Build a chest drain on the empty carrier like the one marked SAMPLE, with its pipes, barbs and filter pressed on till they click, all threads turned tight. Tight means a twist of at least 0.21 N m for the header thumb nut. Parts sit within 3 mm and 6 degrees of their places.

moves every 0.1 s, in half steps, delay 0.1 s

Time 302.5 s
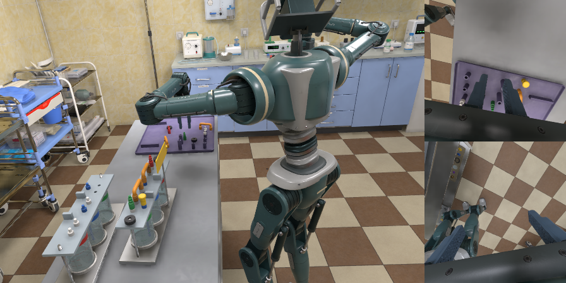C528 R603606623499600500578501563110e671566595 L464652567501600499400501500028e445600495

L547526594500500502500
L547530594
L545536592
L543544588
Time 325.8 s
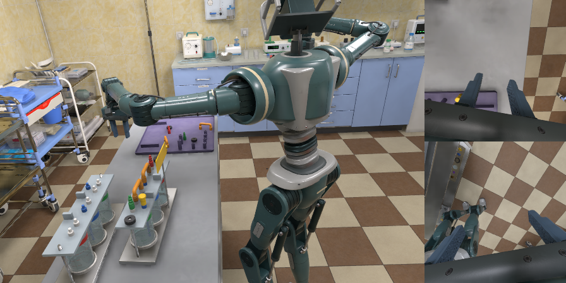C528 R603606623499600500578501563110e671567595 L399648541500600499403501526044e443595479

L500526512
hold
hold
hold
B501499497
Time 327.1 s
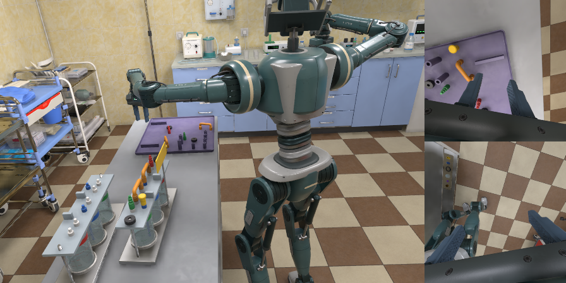C528 R630606629499600500591501541110e690567582 L413653604500600499413500550044e441597540

B521487445
B516490457
L498498498502500500500 B510493472
L498500498 B504497488
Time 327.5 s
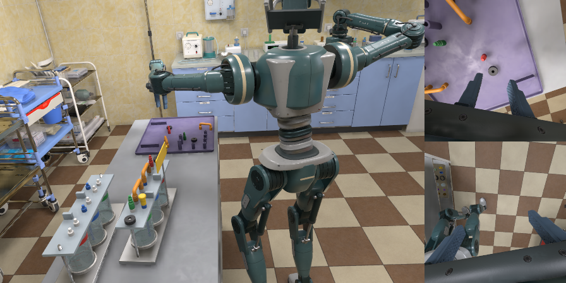C528 R646606629499600500596501528110e698567575 L428653635500600499422500562044e445597563

hold
hold
hold
hold
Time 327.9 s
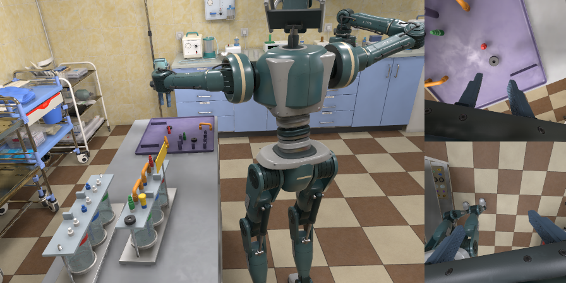C528 R649606628499600500597501526110e699567574 L430653639500600500423500564044e446597566

L502512500500490500500
L502524500500480500500
L502530500500472500500
L502532500500466500500
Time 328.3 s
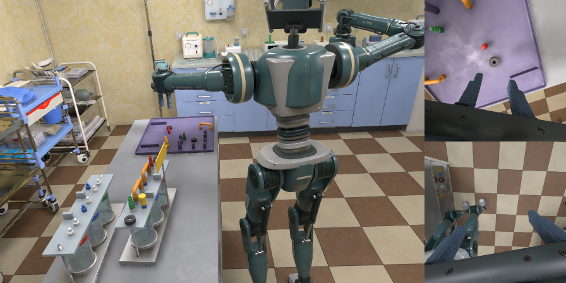C528 R649606628499600500597501526110e699567574 L431656639500600499418500558044e446598566

L502532500500464500500
L502530500500464500500
L502530500500462500500
L502534500500462500500
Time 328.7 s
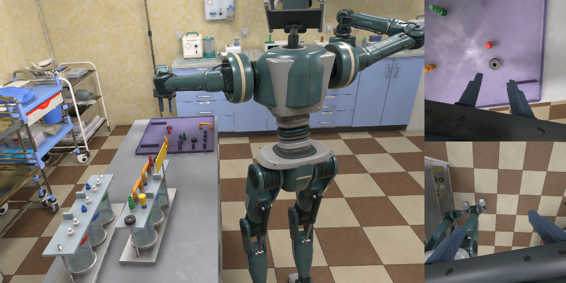C528 R649606628499600500597501526110e699567574 L431662639500600499406500534044e446601566

L502540502500464500500
L502548500500466500500
L502552500500476500500
L500550500500486500500
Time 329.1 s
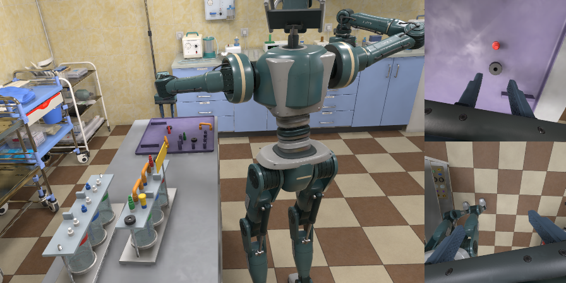C528 R649606628499600500597501526110e699567574 L432673639500600499400500504044e448606568

L500532502500494500500
hold
hold
L500498498
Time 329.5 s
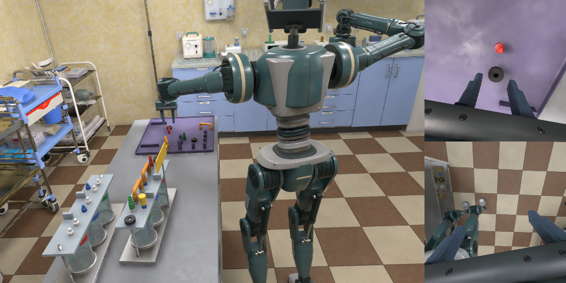C528 R649606628499600500597501526110e699567574 L432678639500600499400500500044e449608569

hold
hold
L500518500
L498534500
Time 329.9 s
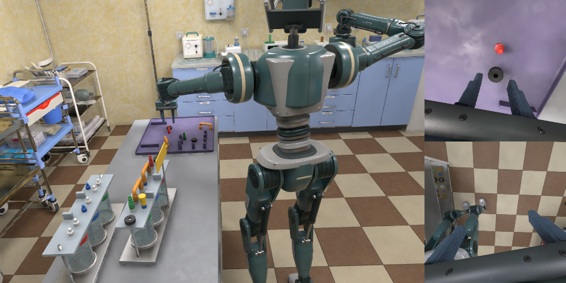C528 R649606628499600500597501526110e699567574 L432678639500600499400500500044e449607569

L498540500
L500534502
L502520502
L500506500
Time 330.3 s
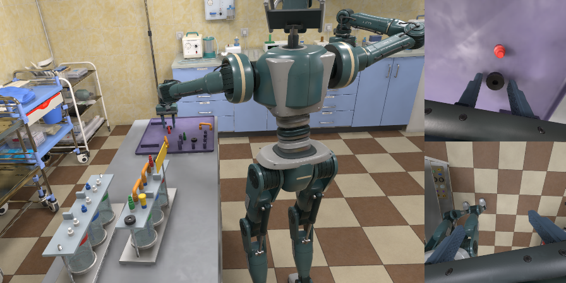C528 R649606628499600500597501526110e699567574 L431686639500600499400500500044e451611570

hold
hold
hold
L500500500500500500482
hold
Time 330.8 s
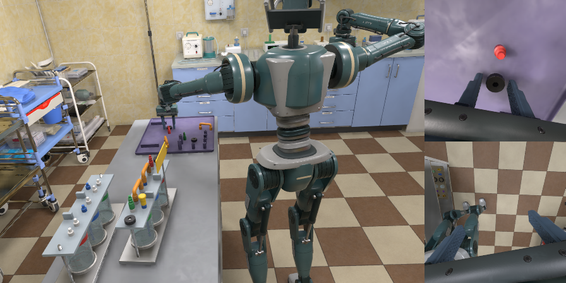C528 R649606628499600500597501526110e699567574 L431687639500600499400500500043e451611570

hold
hold
L500498500
L500490500
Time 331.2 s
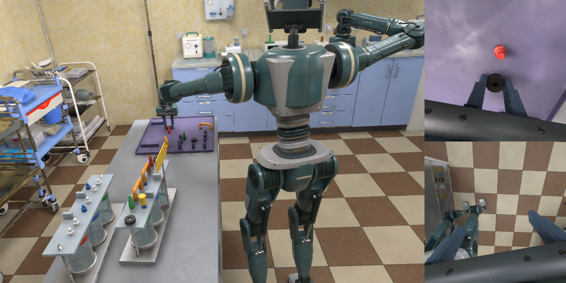C528 R649606628499600500597501526110e699567574 L431687639500600499400500500029e451611570

L498476498
L490450488
L478428474
L462422456
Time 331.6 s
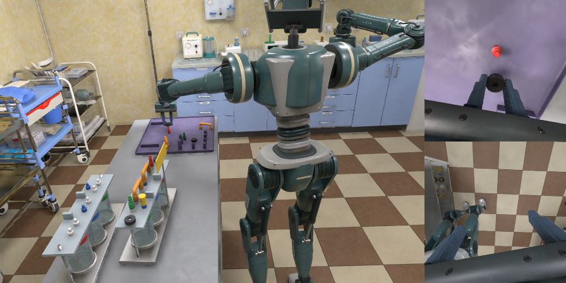C528 R649606628499600500597501526110e699567574 L430679637500600499400500500029e449609568

L450430442
L444442432500500498500
L442450426
L439456420
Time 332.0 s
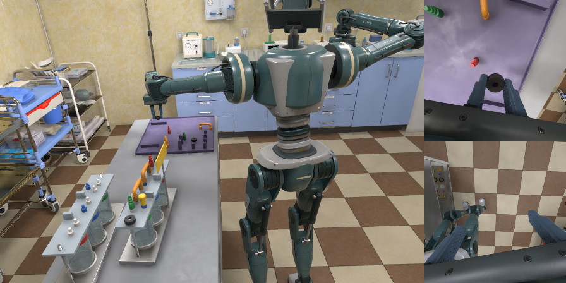C528 R649606628499600500597501526110e699567574 L419664624500600499400500500029e442601556

L439460418
L441464416
L443468414
L445470410
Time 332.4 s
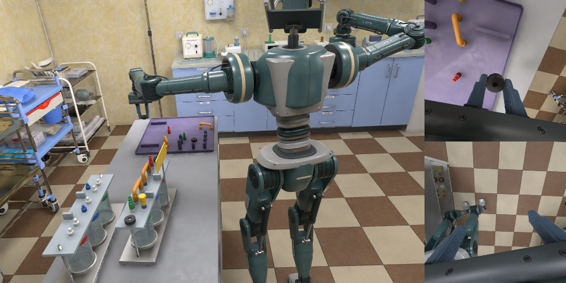C528 R649606628499600500597501526110e699567574 L406655606500600499400500500029e438596541

L447472408
L449474406500500500500
L451476406
L455476404
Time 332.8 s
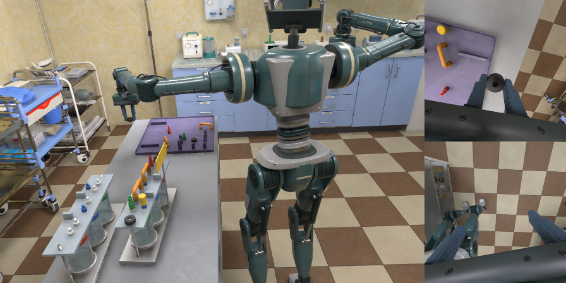C528 R649606628499600500597501526110e699567574 L394649586500600499400500500029e437592527

L457478404
L459478402
L463478400
L467480398
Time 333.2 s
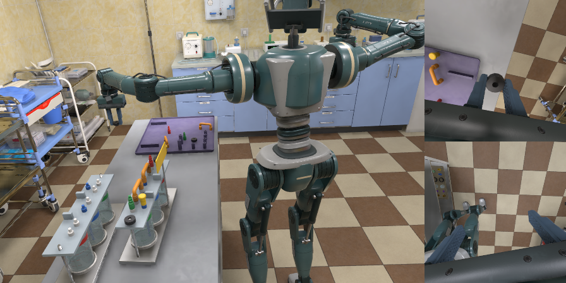C528 R649606628499600500597501526110e699567574 L385644564500600499400500500029e439588515

L469480398
L471480396e516492456
L475482396
L479484396
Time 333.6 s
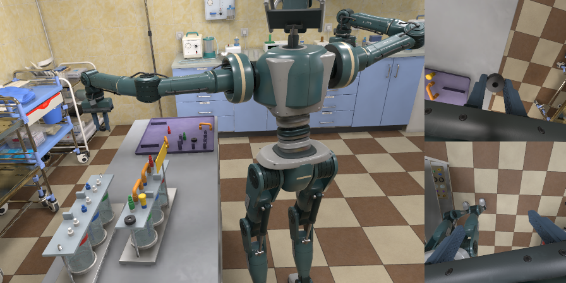C528 R649606628499600500597501526110e699567574 L379639541500600499400500500029e442585504

L481486394
L483486394
L487490394500500502500
L491496392
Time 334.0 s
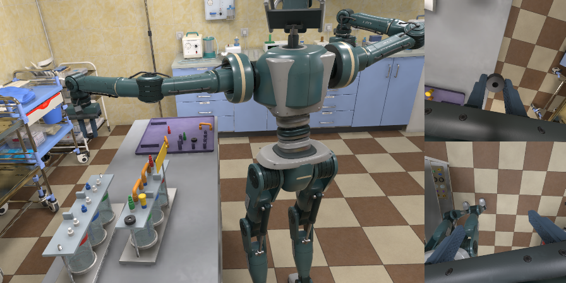C528 R649606628499600500597501526110e699567574 L375636518500600499400500500029e446582497

L493502396e508504480
L496514422
L498524450
L500516476
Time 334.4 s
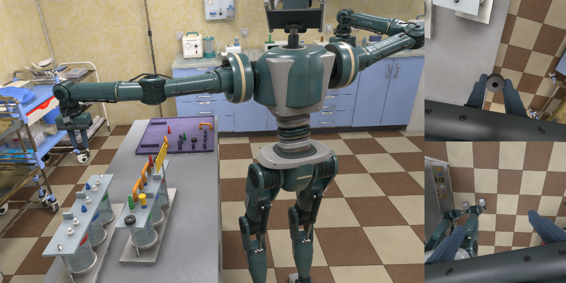C528 R649606628499600500597501526110e699567574 L374637499500600500400500500029e448583492

L500504492
hold
hold
B499501501
B492504510
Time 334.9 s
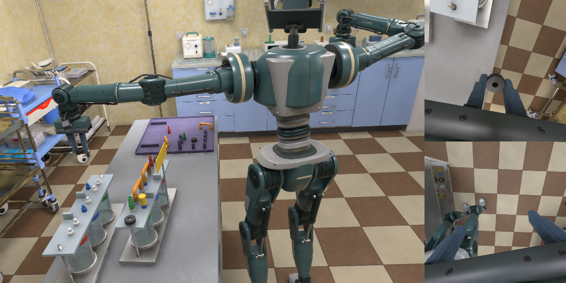C528 R649606628499600500597501526110e699567574 L374639497500600499400500500029e449583492

B480509525
B466514541
B456519553
B450521561
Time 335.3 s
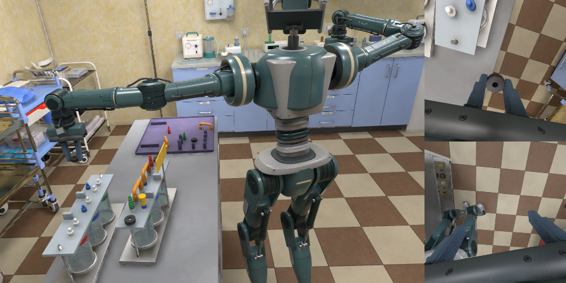C528 R638606623499600500594501534110e692567573 L376639468500600499400500491029e452583463

L500500500502500500500 B448522563
B451520559
B459517550
B470513537
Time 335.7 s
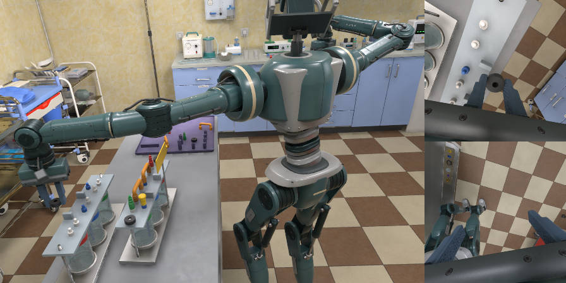C528 R620606611499600500587501549110e683567572 L388639414500600500403500475029e461583429

B484507520
hold
hold
hold
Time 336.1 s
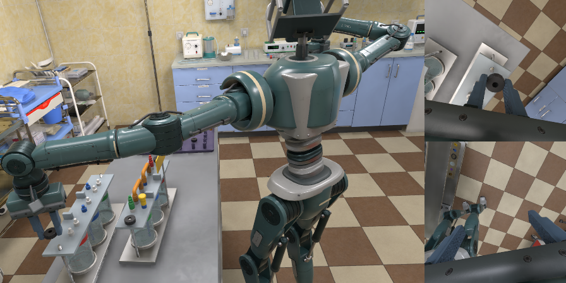C528 R614606605499600500583501555110e679567570 L396639392500600500405500468029e468583412

hold
L500502496
hold
hold
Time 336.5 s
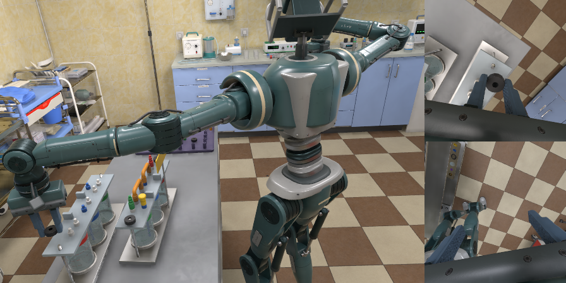C528 R614606605499600500583501555110e679567570 L395639393500600500405500468029e468583412

L504500498500490500500
L506500496500480500500
L508500496500470498500
L508502496500466498500
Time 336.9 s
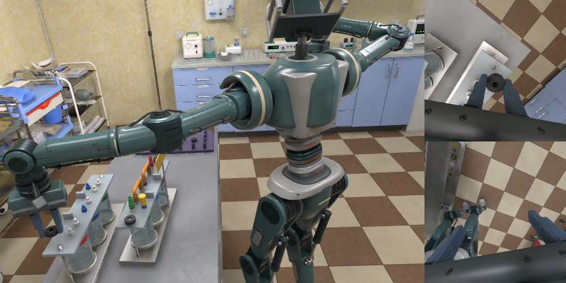C528 R614606605499600500583501555110e679567570 L396639392500600500408500461029e469583412

L508504496500470500500
L508504496500478500500
L504500498500488500500
hold
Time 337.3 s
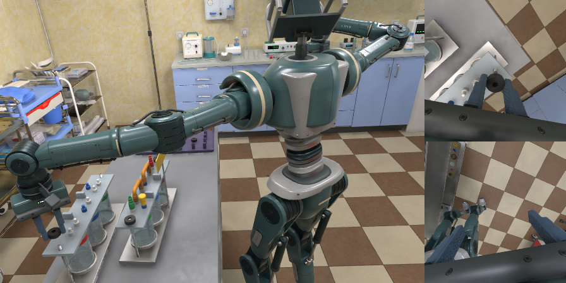C528 R614606605499600500583501555110e679567570 L398639391500600500419500441029e470582410

hold
hold
L500526500
L498546502498500500500
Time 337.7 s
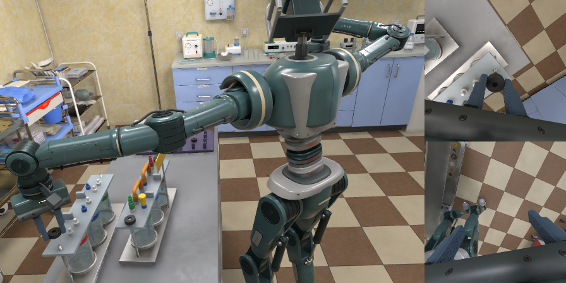C528 R614606605499600500583501555110e679567570 L398640391500600500420500440029e470582410

L496540502
L498522500
L500514500
L500516502
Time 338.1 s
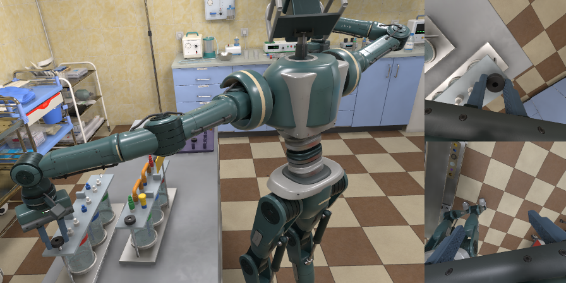C528 R614606605499600500583501555110e679567570 L398647391500600499420499440029e470584411

hold
hold
hold
L498500502500456500508
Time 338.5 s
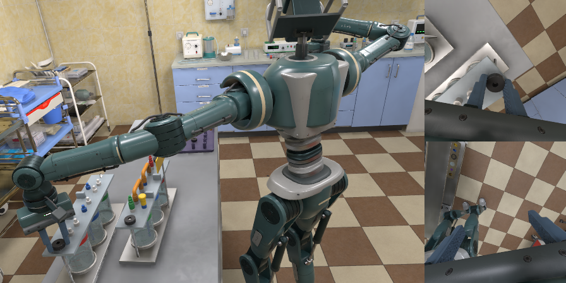C528 R614606605499600500583501555110e679567570 L398649391500600499420499440029e470585411

L498500502502410500500e500502502
L500500500500394500500
L500500498500394500500
L500500500500396500500e502498500
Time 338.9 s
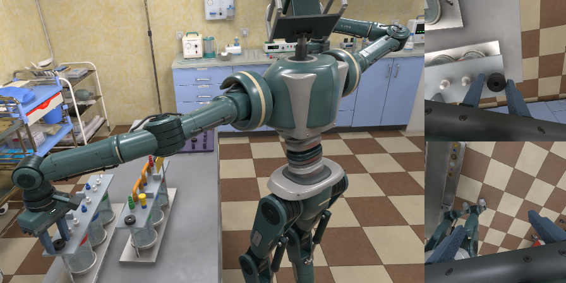C528 R614606605499600500583501555110e679567570 L398649392501600499470499405037e469585411

L500500500500394500500
L500500500500394500500
L500500500500394500500
L500500500500394500500e502500500
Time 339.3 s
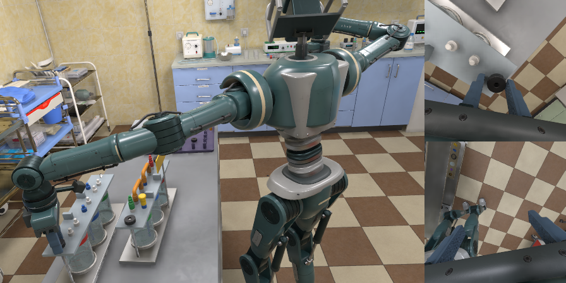C528 R614606605499600500583501555110e679567570 L398649391500600499556499417037e469583411

L500500500500394500500
L502500500500392500500
L502500500500394500500
L500500500500394500500
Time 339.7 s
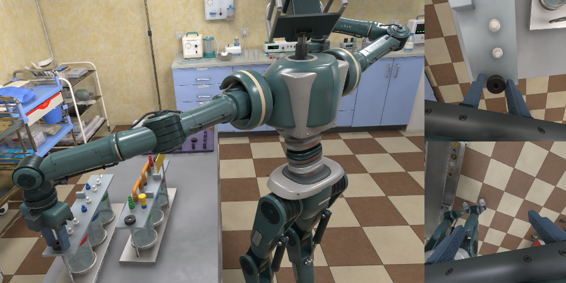C528 R614606605499600500583501555110e679567570 L398649392500600499596499474037e469583411

L498500500500394500500e502500502
L500500500502394500500
L500500500502394500500
L500500498500394500500
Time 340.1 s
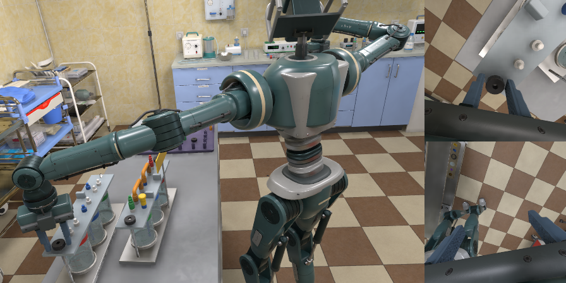C528 R614606605499600500583501555110e679567570 L398649391500600499580500560037e469581412

L500500500500396500500
L500500500500394500500e502498500
L500500500500400500500
L500500500500438500500
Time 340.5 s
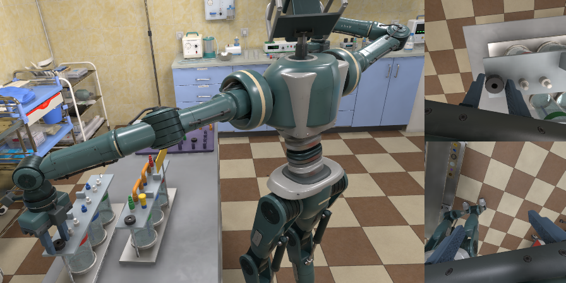C528 R614606605499600500583501555110e679567570 L398649391500600499515501599037e469580412

L500500500500478500500
hold
hold
L500500500500546500486
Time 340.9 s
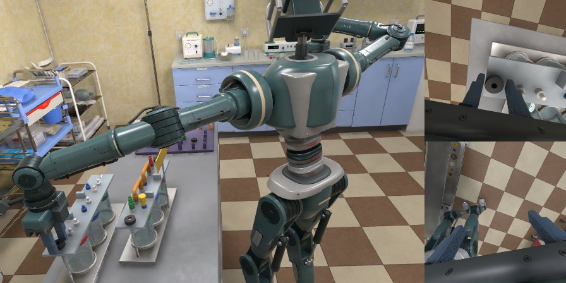C528 R614606605499600500583501555110e679567570 L398649391500600499506501600037e469580412

L500500500500592500500
L500500500500608500500
L500500502500610500500e502512496
L500500502500610500500
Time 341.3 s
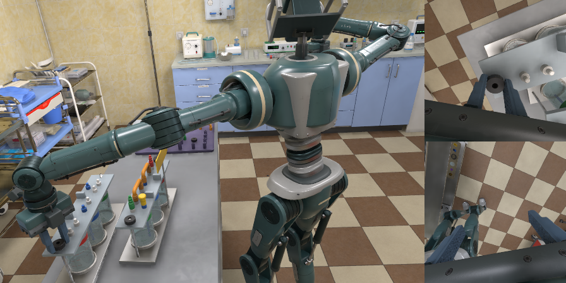C528 R614606605499600500583501555110e679567570 L398649391500600499565501576028e469580412

L500500502500610500493
L500500502500610500504
L498500502500610500500
L498500500500608500500
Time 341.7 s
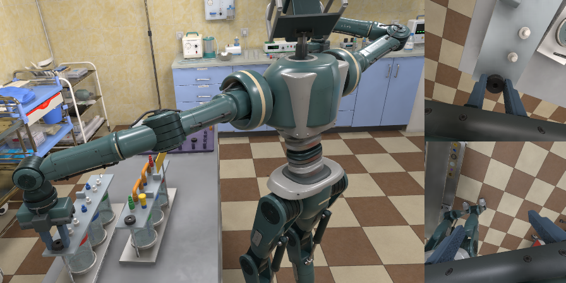C528 R614606605499600500583501555110e679567570 L398649391500600499600500504028e469582411

L498500500500608500500e502508500
L498500502498610500500
L498500502498610502500
L496500502500610500500e500512500
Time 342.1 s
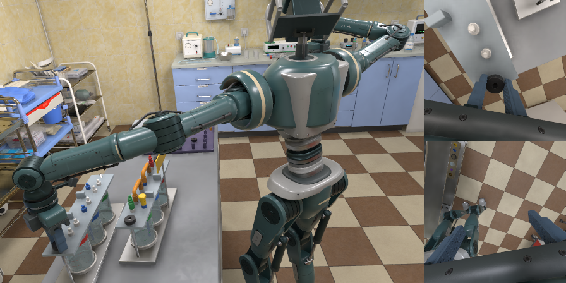C528 R614606605499600500583501555110e679567570 L398649391500600499563499422028e470583411

L496500502500608500500
L496500502500610502500
L496500502500610502500
L496500502500608500500
